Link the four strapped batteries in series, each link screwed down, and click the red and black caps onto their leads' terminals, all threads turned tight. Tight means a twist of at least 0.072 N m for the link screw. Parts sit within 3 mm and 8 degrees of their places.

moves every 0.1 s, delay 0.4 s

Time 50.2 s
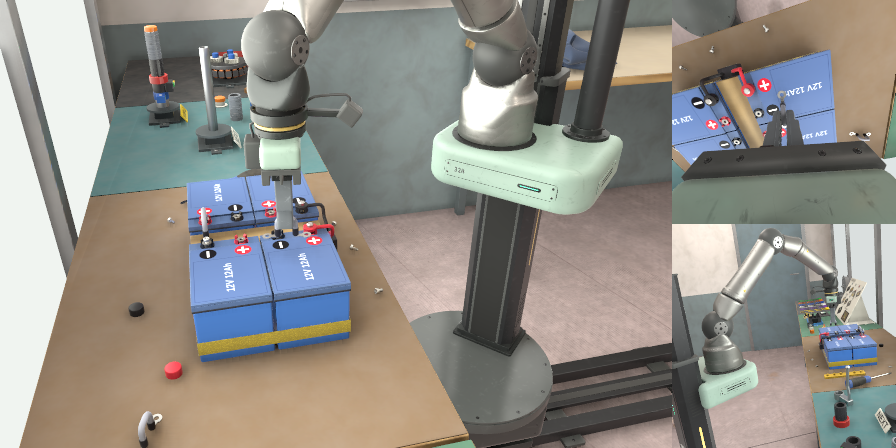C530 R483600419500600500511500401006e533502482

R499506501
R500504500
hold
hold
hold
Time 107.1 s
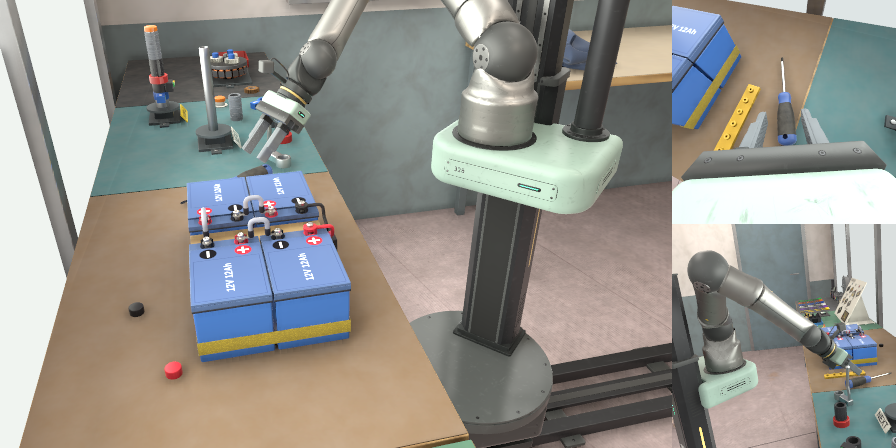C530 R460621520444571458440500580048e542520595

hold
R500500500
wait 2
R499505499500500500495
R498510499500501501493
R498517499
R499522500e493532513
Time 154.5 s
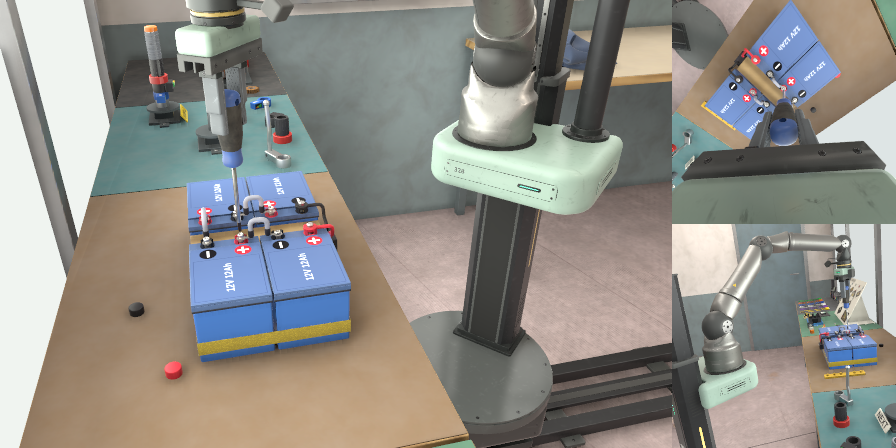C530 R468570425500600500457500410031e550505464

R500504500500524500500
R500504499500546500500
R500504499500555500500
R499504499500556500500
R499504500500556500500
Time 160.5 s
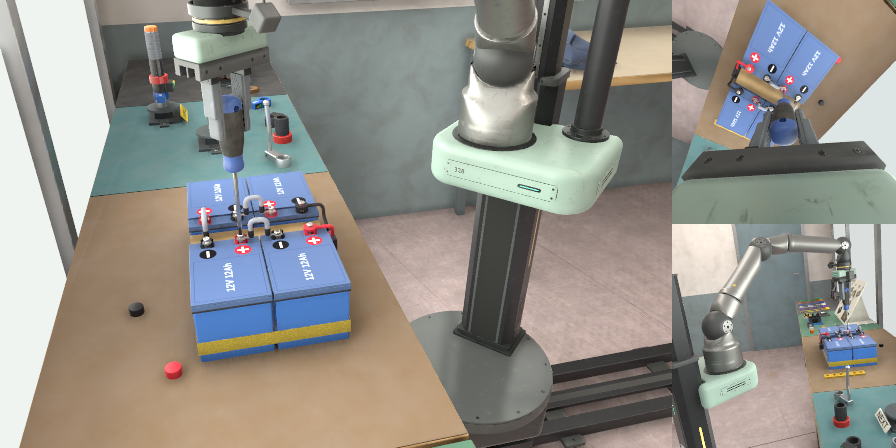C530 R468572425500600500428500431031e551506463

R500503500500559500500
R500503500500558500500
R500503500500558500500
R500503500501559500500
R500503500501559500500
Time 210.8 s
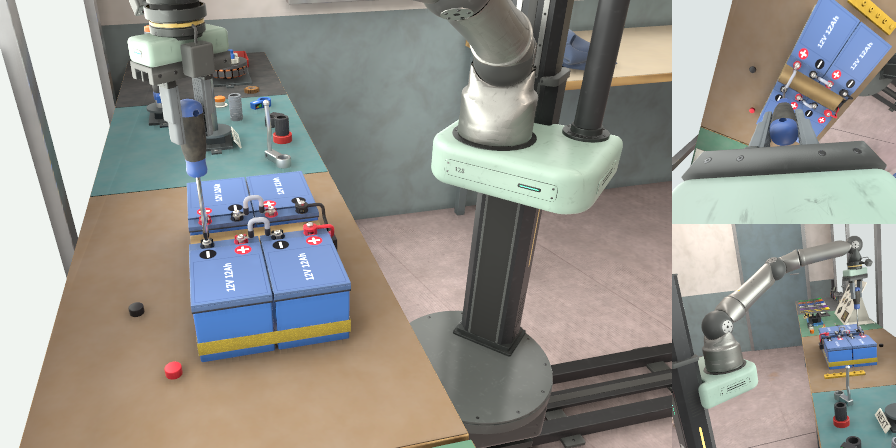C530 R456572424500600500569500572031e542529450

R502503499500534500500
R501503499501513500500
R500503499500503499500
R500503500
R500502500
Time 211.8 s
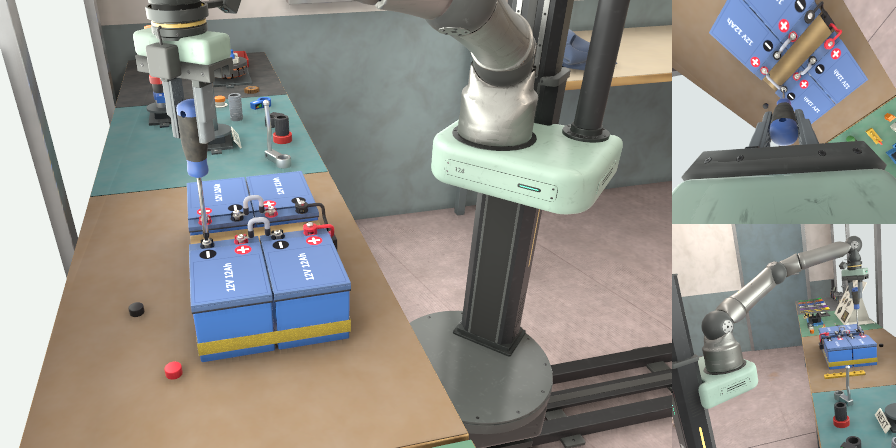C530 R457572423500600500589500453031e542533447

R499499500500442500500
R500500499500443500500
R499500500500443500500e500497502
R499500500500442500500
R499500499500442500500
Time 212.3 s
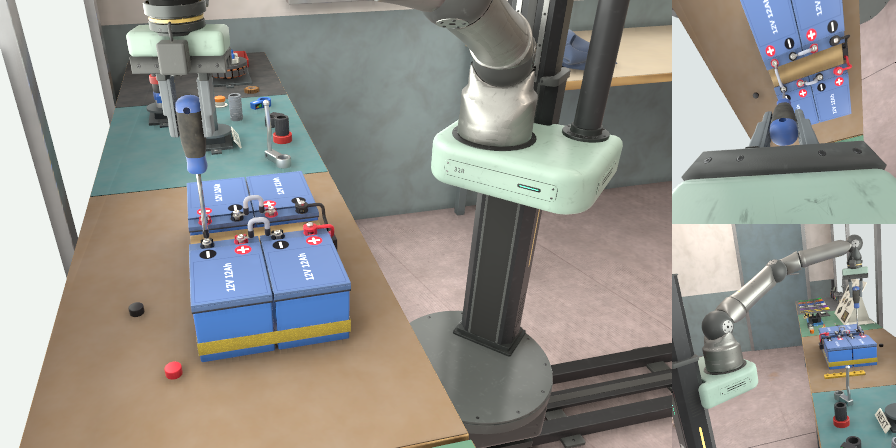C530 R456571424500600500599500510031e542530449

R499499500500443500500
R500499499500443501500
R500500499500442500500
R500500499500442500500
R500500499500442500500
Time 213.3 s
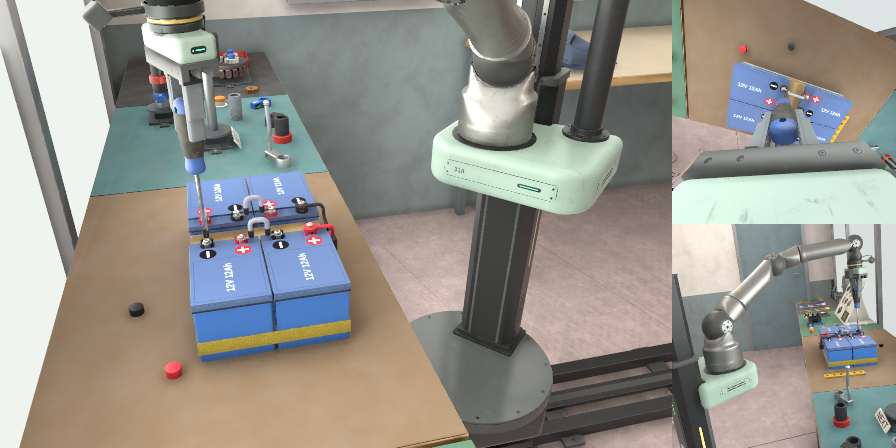C530 R456571423500600500441500581031e541523453

R501500500500442500500
R501499500500443500500
R501500500500443500500e499495505
R501500500500447500500
R500504500500467500500
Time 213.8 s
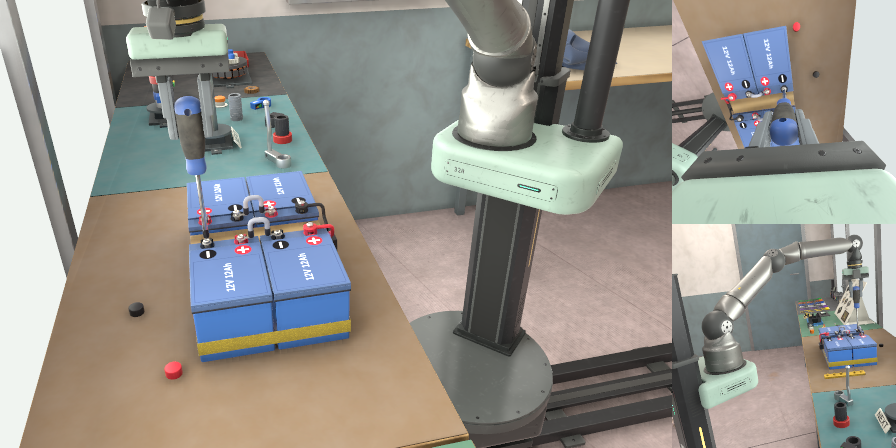C530 R456571423500600500404500473031e540519457

R500506501500488500500
R500505500
R500503500
hold
hold
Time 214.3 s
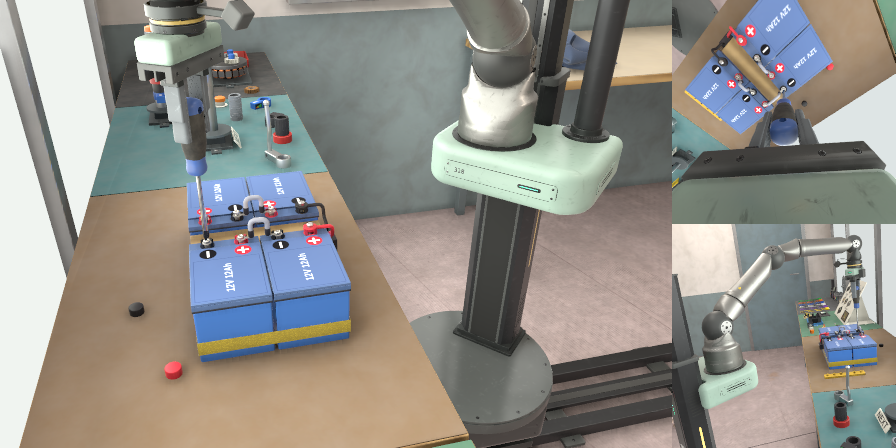C530 R457571422500600500463500407031e539516460

R500503499500525499500
R499503499500550499500
R499503499500558500500
R500503499500558500500
R500503499501559500500
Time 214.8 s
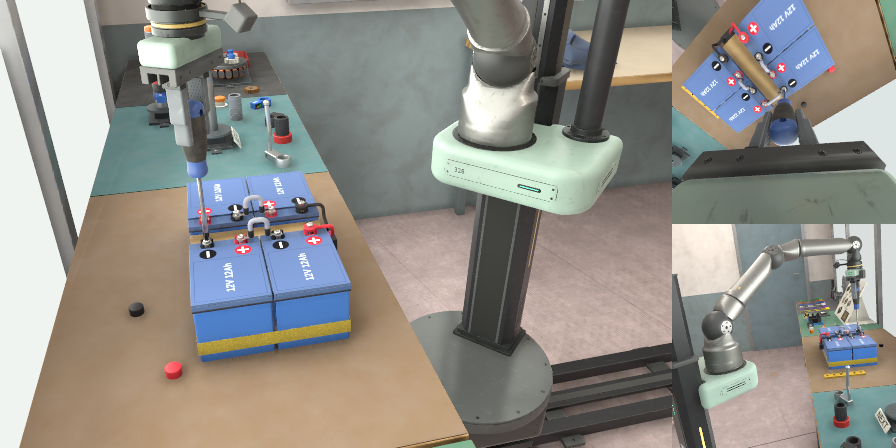C530 R457572423500600500467500405031e540516460

R499503499501559500500
R499503500500558500500
R499503501500559500500
R500503500500559500500
R500503500501559500500
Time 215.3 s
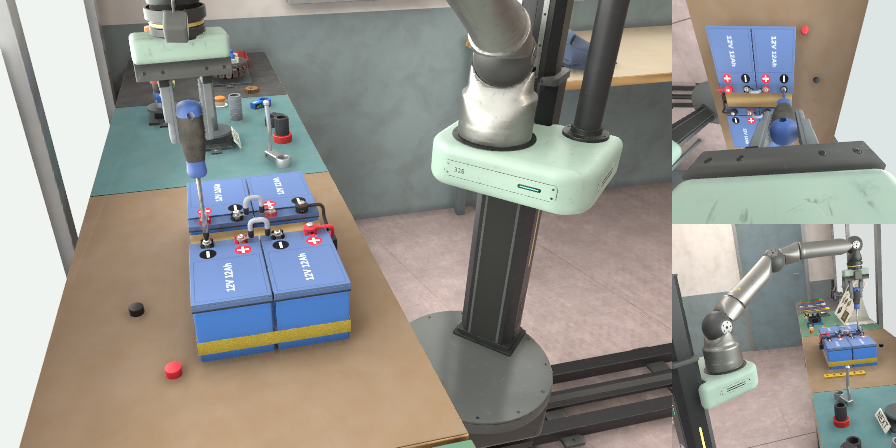C530 R456572423500600500402500479031e540520456

R500503500501558500500
R500503501500559500500
R501503501500560500500
R501503500501560500500e502511491
R501503500501560500500
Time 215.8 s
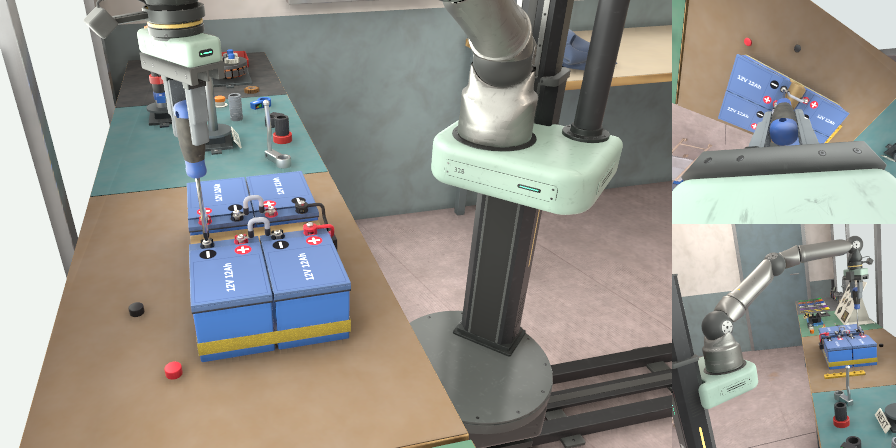C530 R456572423500600500429500570031e540524453

R501503500500557500500
R500500500500493500500
hold
hold
hold
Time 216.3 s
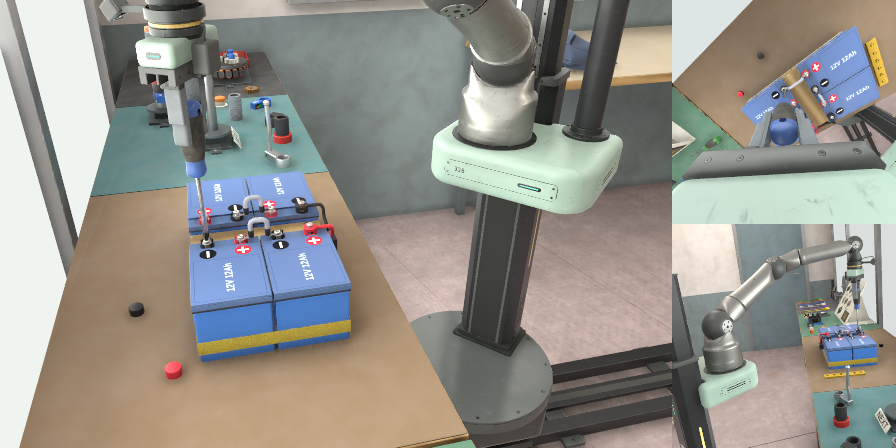C530 R456572423500600500530500595031e542528450

hold
R500501500500517500500
R500502500500533500500
R500503500500524499500
R500503500500510499500
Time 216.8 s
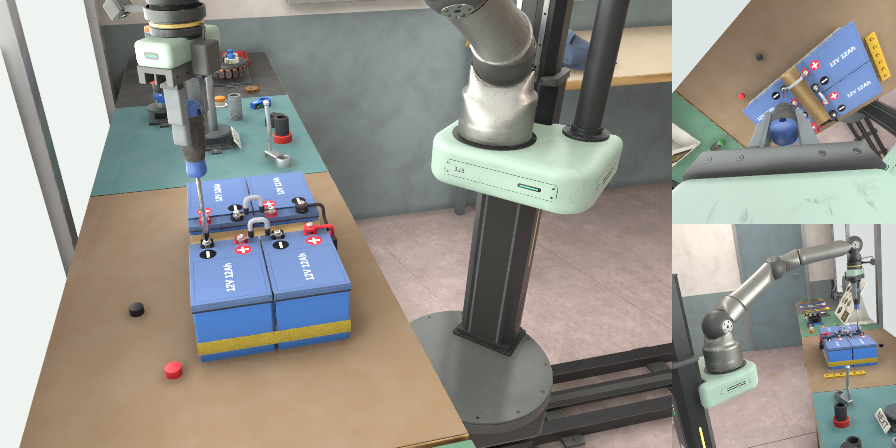C530 R456572423500600500535500594031e542527450

hold
hold
R501499500
R501495500
R501489501
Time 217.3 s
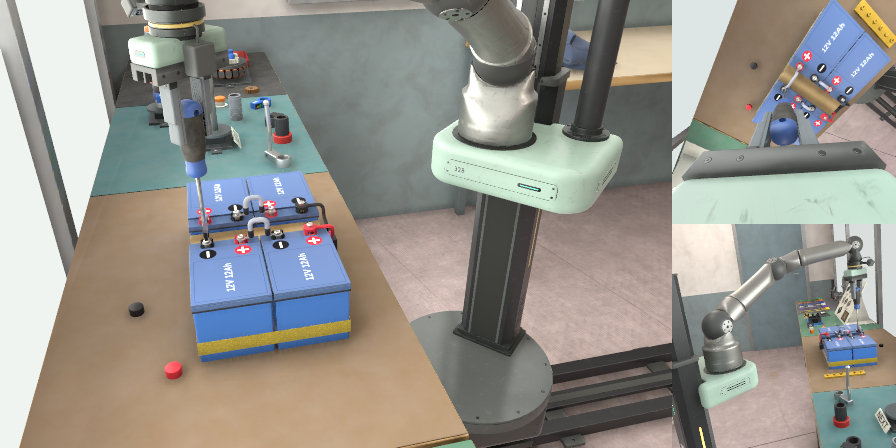C530 R456572423500600500561500579031e541529450

R500482502500500500500
R500473503500489500500
R500473505500475500500
R498488505500461500500
R499496508500452500500
R498500509500448500500
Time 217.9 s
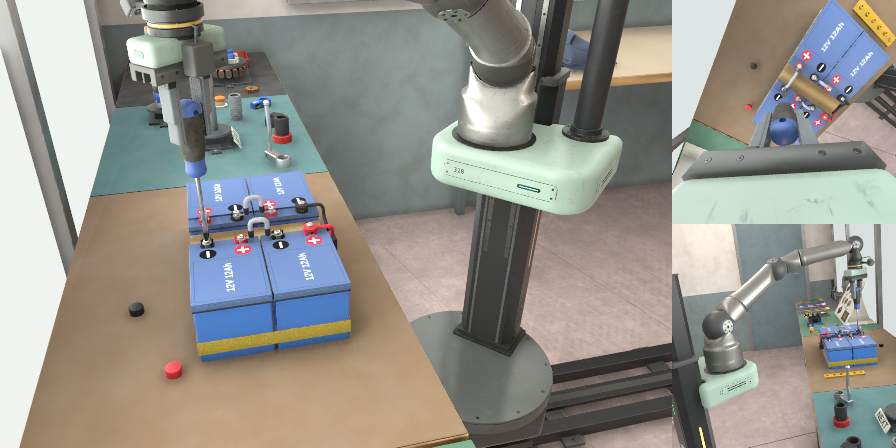C530 R456572423501600500561499579032e541528451

R498501508500447500500
R498500508500447500500
R498500508500447500500
R498500508500447500500e500494504
R498500509500447500500e500493505
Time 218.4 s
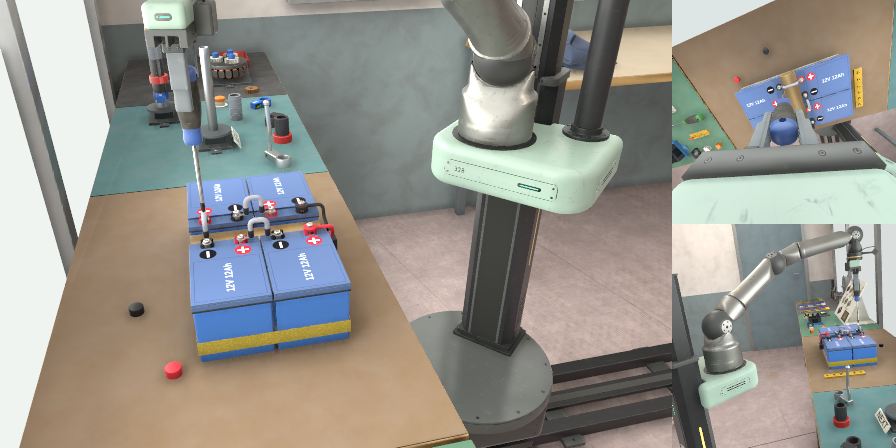C530 R455562427500600500501500600032e540522455

R499500508500447500500
R499499509500447499500
R498500509500447500500
R498500508500447500500
R499499508500447500500
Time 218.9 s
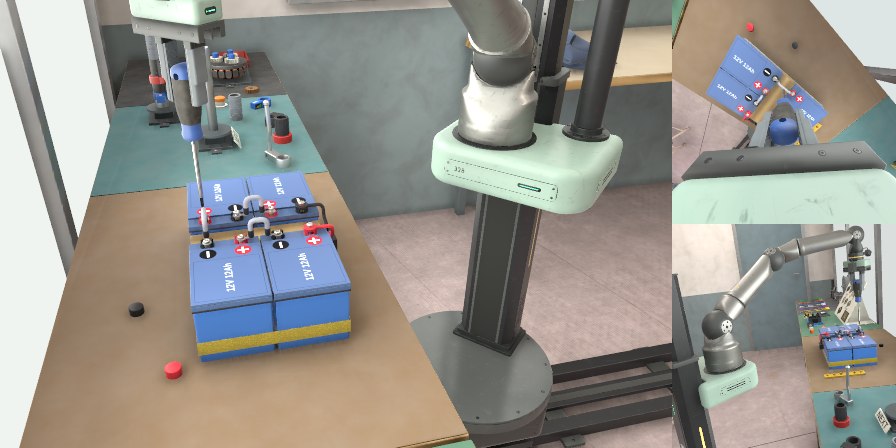C530 R454563432500600500411500545032e540517458

R498500509500447500500
R498501508500449500500
R498504507501453500500
R498509505501466500500
R500514503500480500500
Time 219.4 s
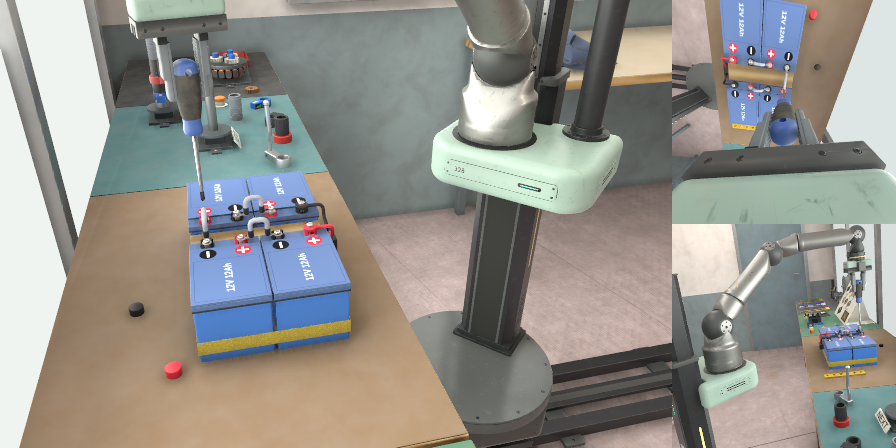C530 R453563436500600500415500447032e539512464

R500513501500491500500
R500508501
R500505500
R500503500
hold
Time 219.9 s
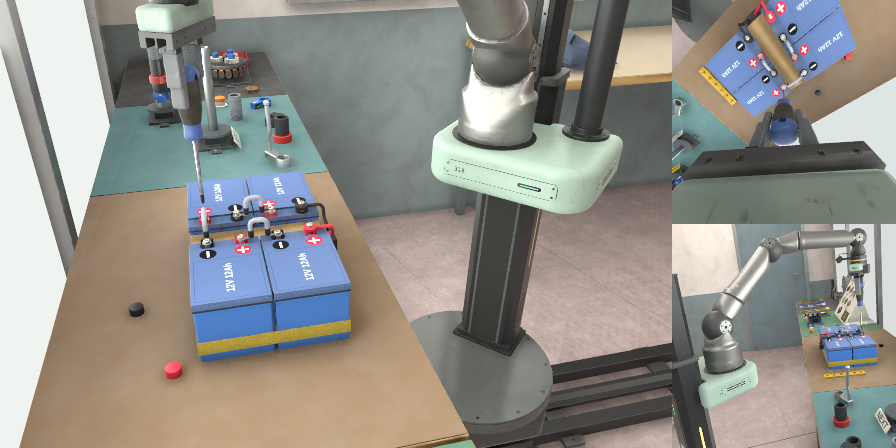C530 R453567440500600500472500404032e539508467

hold
hold
hold
R500500500500499500500
hold
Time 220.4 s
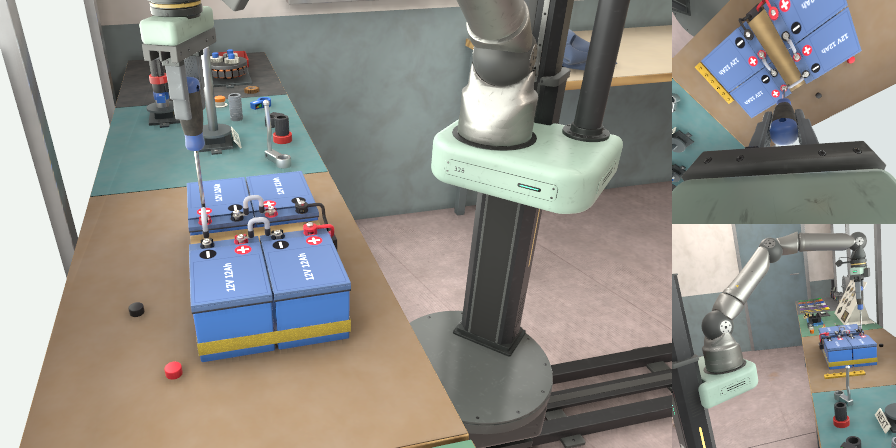C530 R452570440500600500474500403032e539509467

hold
R500501500
R501503500
R501506500
R500506500499504500500
R500504500500524500500
R500504499500545499500e502511488
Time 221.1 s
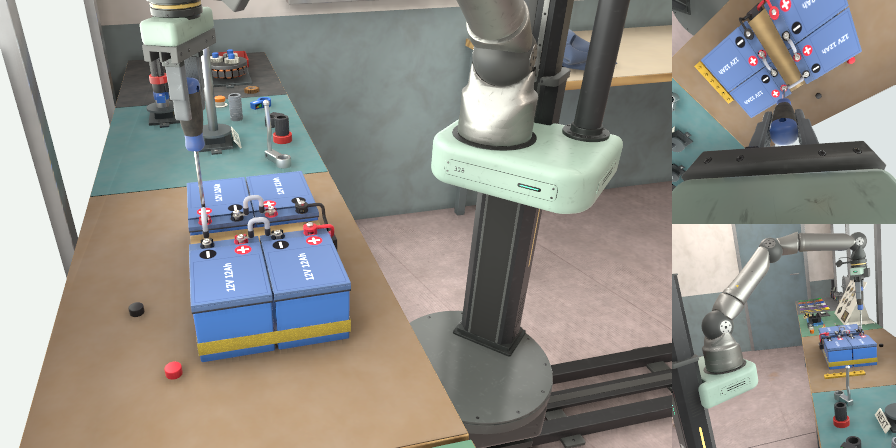C530 R452570440500600500475500403032e539509467

R499504499500554499500
R499504499500555500500
R499504499500556500500
R499504500500556500500
R499503500500556500500
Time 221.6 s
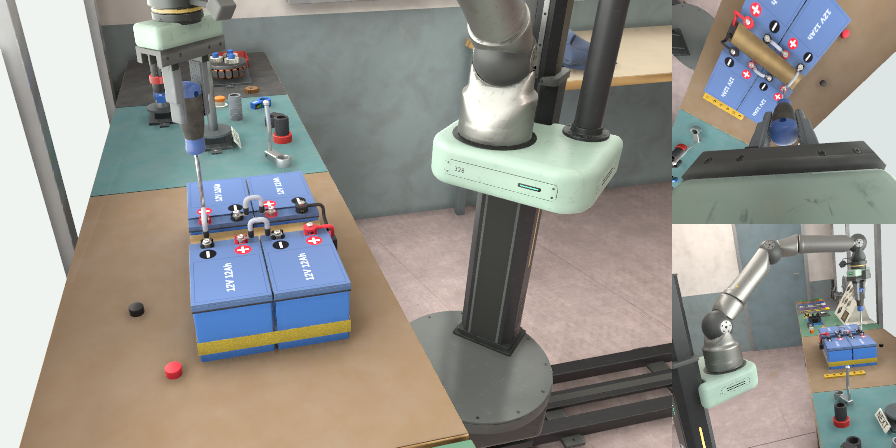C530 R452571440500600500435500424032e540511464

R500503500501556500500
R500503500501556500500
R500503501500556500500
R500503501500556500500
R500503500501556500500e501514489
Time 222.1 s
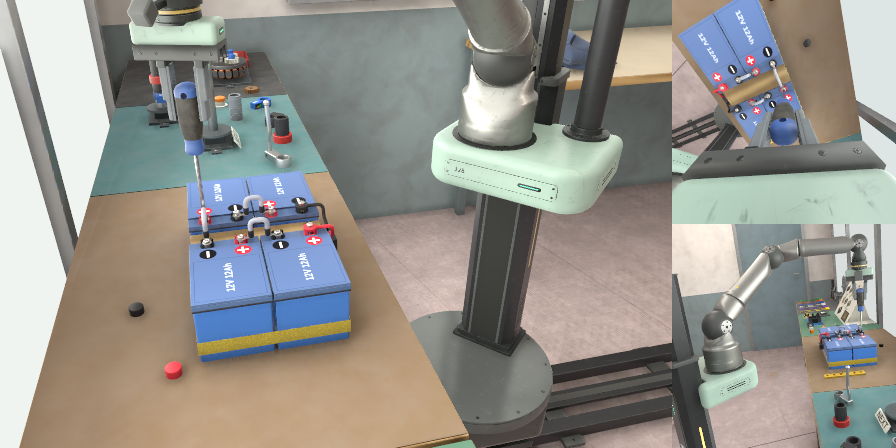C530 R452572440500600499400500509032e540516459

R500503500501556499500
R500503500501556500500
R501503500501556500500
R501503500501556500500
R501503500500555500500
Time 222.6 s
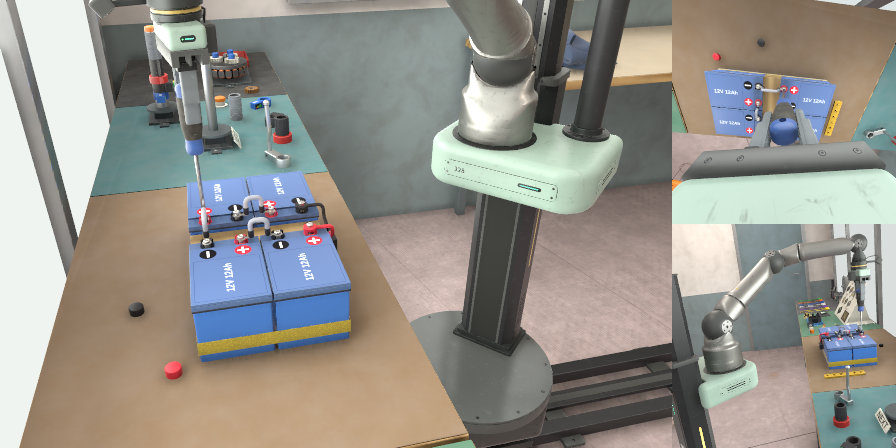C530 R452572440500600499469501595031e541521455

R501503500500555499500
R501503500501556499500
R501503500501556499500e499514493
R501503500500556499500
R501503499500556499500
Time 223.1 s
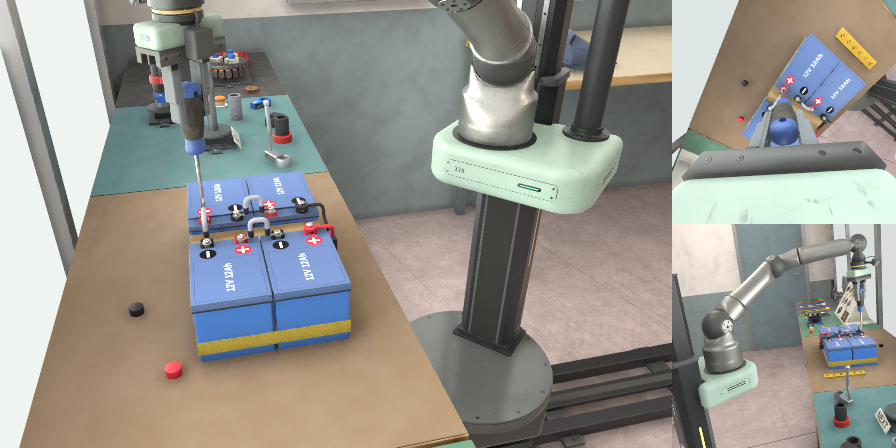C530 R452572441500600499568501574031e542526451

R501503499501556499500
R501503499501552499500
R501502499500533499500
hold
hold
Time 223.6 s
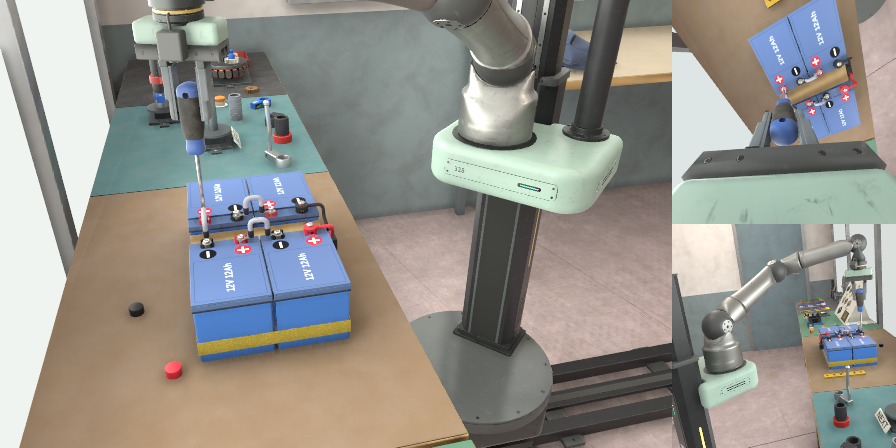C530 R453572441500600500597500476031e541531448

hold
R501499500
R501496500500496499500
R500495500500476499500
R499497501500454500500e500495503
R499500501500444500500
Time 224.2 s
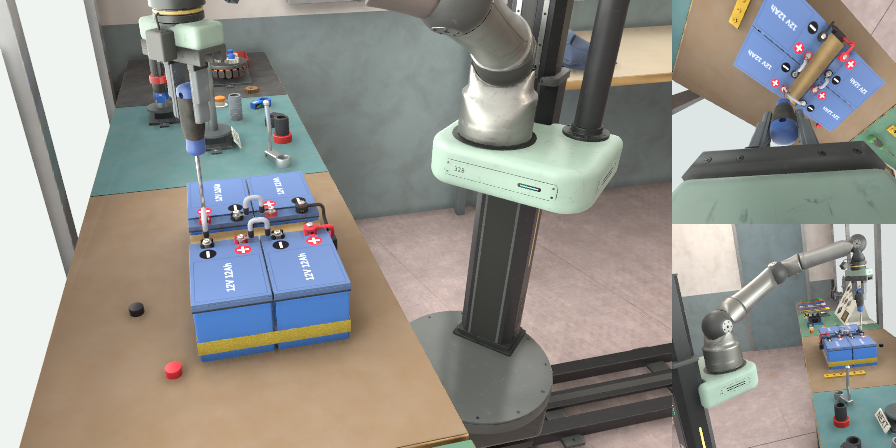C530 R453572440500600500581500441031e541533448

R500500500500443500500
R499499500500443500500
R499500501500443501500
R499500500500443500500
R500499500500442500500e500493504
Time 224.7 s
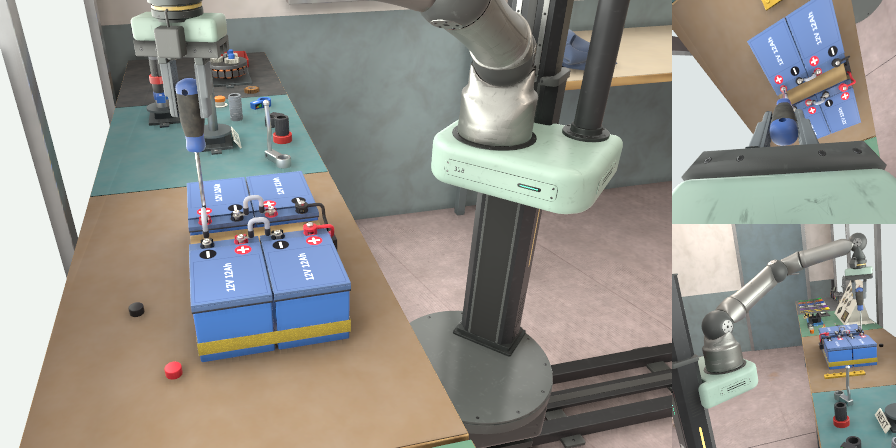C530 R453571440501600500600499496031e541531449

R499499500500442500500
R500500499500442500500
R499500499500443500500
R500500499500443500500
R500500499500442500500
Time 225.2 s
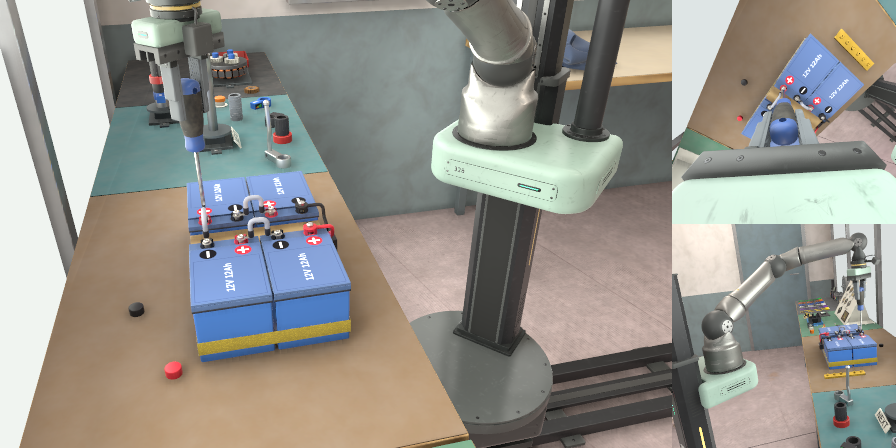C530 R452571440500600500559500581031e541525452

R500499500499442500500
R500499500499443500500
R500500500500443500500e499493506
R501500499501442500500
R501500499500442500500
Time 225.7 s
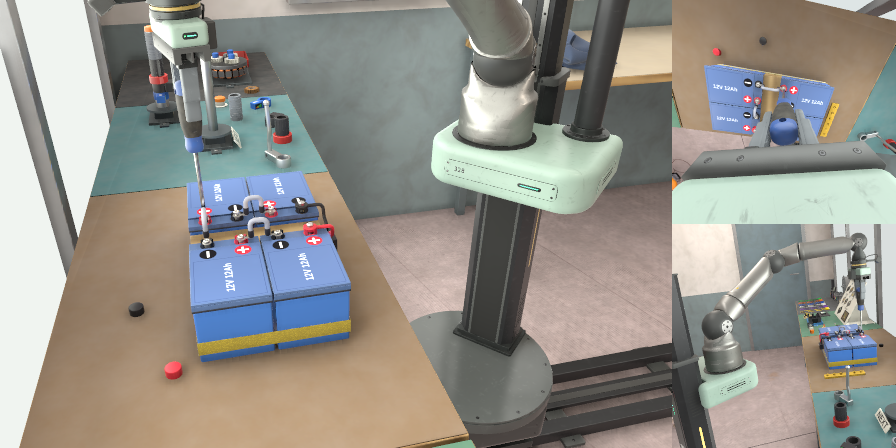C530 R452571440500600500444500583031e541520456

R501499500500442500500
R500500500500443500500
R501500499500443500500
R501500500500446499500
R500503501500467500500
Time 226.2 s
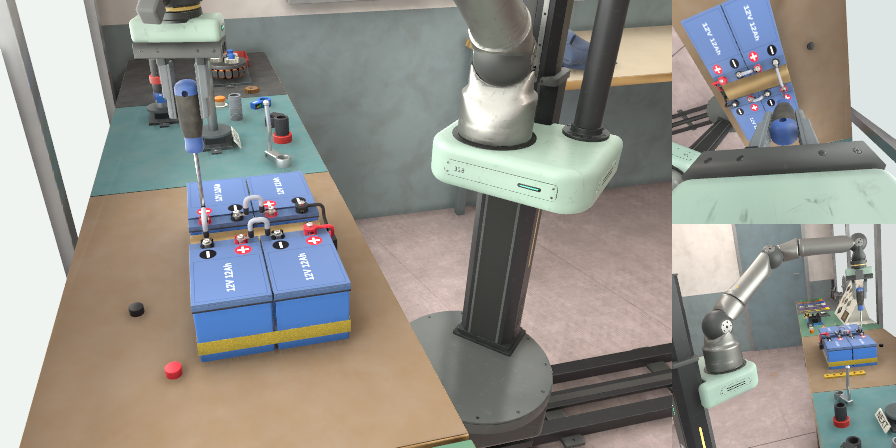C530 R452571440500600500400500498031e541515460

R500506500500493500500
R501504499500523500500
R500503499500546500500
R499503499500556499500
R499503500500558500500e502513487
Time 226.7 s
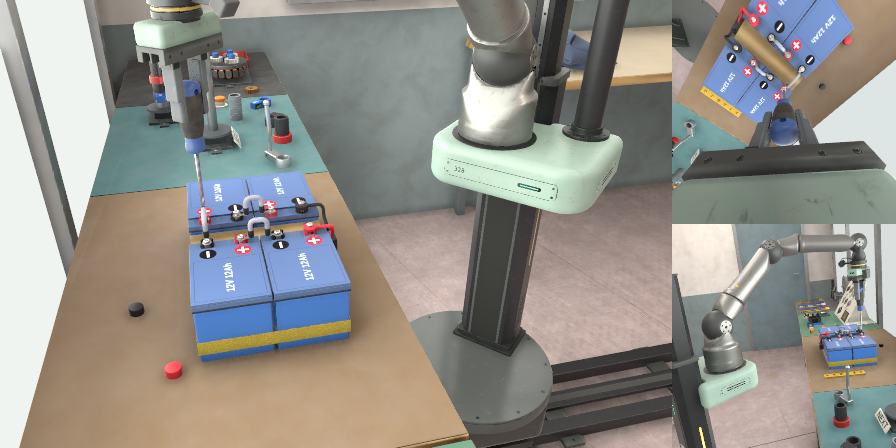C530 R452571440500600500452500412031e539510465

R499503500500559500500
R500503500501559500500
R499503500501559500500
R500503500500559500500
R500503500500559500500
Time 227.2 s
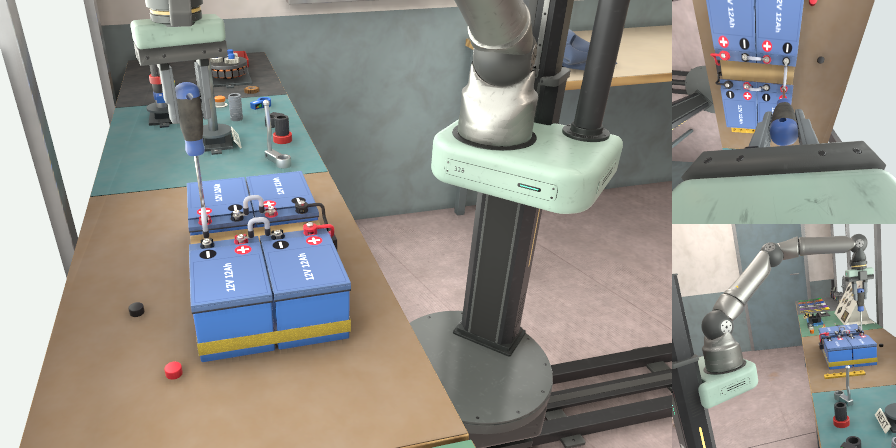C530 R452572440500600500408500461031e540514461

R500503500501559500500
R500503500501559500500
R500503500501558500500e502515489
R501503500501559500500
R501503500501559500500
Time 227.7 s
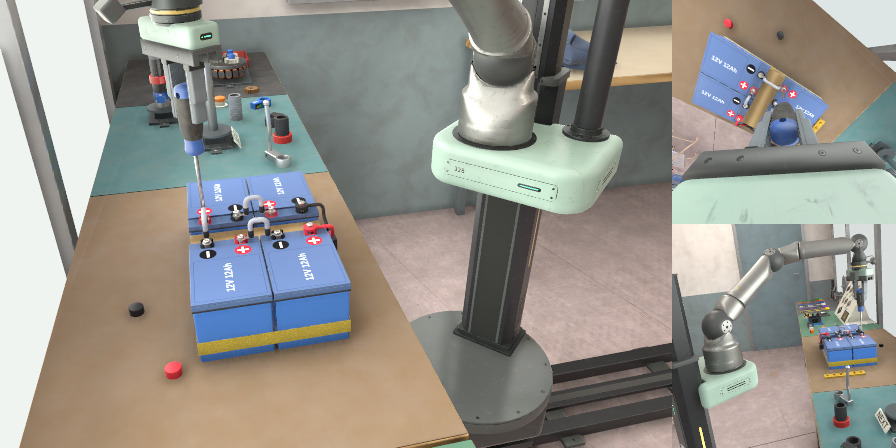C530 R452572440500600499432501573031e541519456

R501503500501559500500
R501503500501559500500
R501503500501558500500
R501503500500558500500
R501503500500559499500
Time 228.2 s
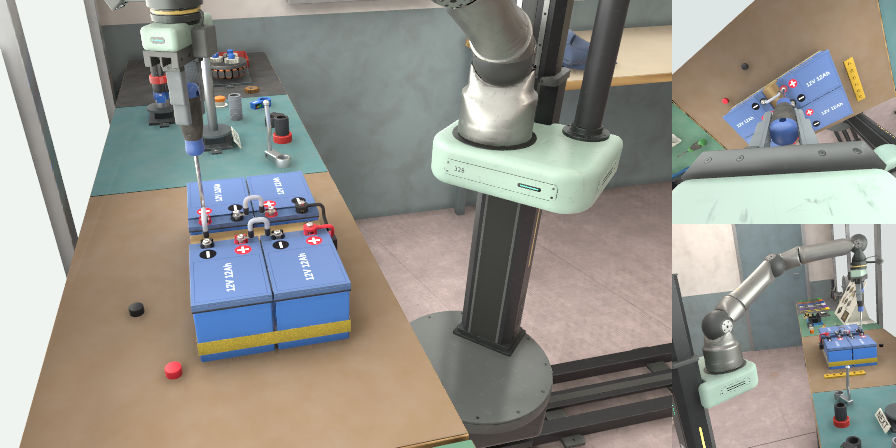C530 R452572441500600499535501594031e541525452

R501502499501559499500e498514494
R501502499501559499500
R501503499501555500500
R501502499500534500500
R501502499500513499500
